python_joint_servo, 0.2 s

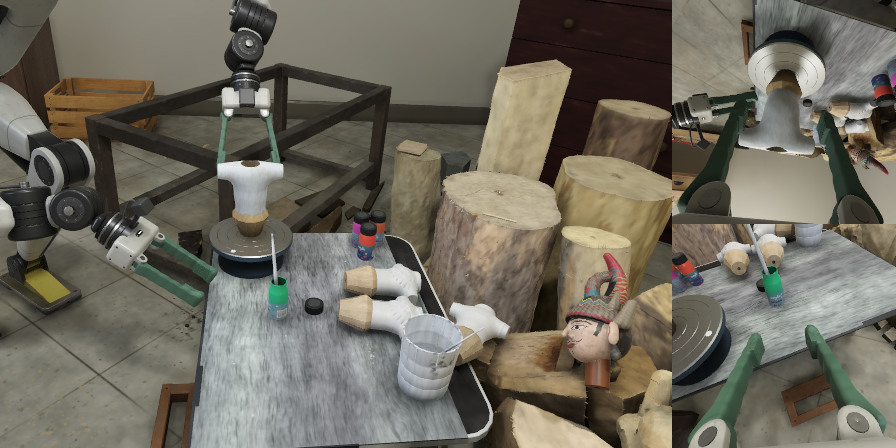R joints 69 7 -76 87 29 -41 25, 653 117 55, 74 43 -52, 50 -86 0, 60. L joints 86 86 -66 133 -31 -18 -102, 551 341 195, 47 -40 -79, 65 76 0, 100. Torso joints 18. Camera 1297 -396 646, -50 72 -49, 79 60 8
right.servo_j([1.201, 0.119, -1.329, 1.516, 0.503, -0.718, 0.442])
right.gripper.move(0.060)
left.servo_j([1.498, 1.500, -1.160, 2.327, -0.533, -0.314, -1.779])
left.gripper.move(0.100)
torso.move(0.018)

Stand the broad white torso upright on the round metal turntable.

right.servo_j([1.201, 0.118, -1.329, 1.516, 0.504, -0.719, 0.441])
left.servo_j([1.499, 1.508, -1.158, 2.332, -0.534, -0.308, -1.777])
